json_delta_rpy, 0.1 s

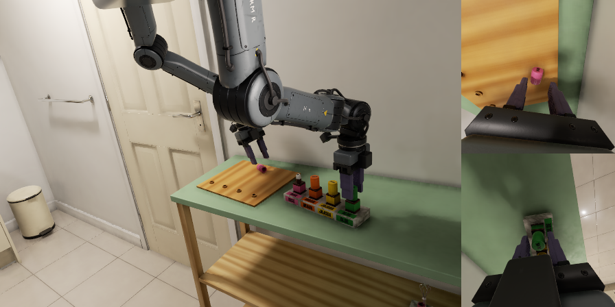R 388 -131 86, 0 0 -100, -98 -19 0, 38. L 381 294 63, 15 -26 -95, 98 -6 17, 43. Base. Camera -231 -683 538, 42 83 -36, 86 -50 -14

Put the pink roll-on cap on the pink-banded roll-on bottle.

{"right": {"rotation": {"roll": 0.0, "pitch": 0.0, "yaw": 11.3}}, "left": {"position": {"x": 0.0, "y": 0.0, "z": -8.0}, "rotation": {"roll": 0.0, "pitch": -0.2, "yaw": 0.2}}}
